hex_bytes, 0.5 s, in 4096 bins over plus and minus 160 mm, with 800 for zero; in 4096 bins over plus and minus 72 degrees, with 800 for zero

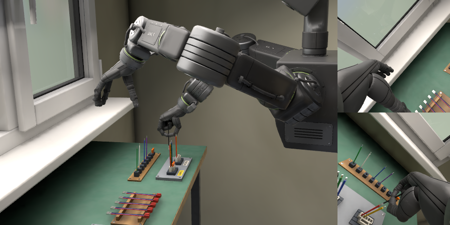R -15 450 1439, -7 100 3, -96 -8 27, 0, tips 15 33 90, 16 43 92, 6 38 52, -8 35 48, -18 35 43. L -137 252 1119, 0 100 0, 92 0 -39, 81, tips 13 10 103, 18 -89 104, 3 -90 105, -11 -90 102, -24 -88 86. Base. Camera 546, -1 24 97, 100 3 0

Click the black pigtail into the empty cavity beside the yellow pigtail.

8366FB8658057F98AAFFF7F97E98197FD80D81A800800800800800800800800800800800800800800800000800800800800800800800800800800800800800800800800800800
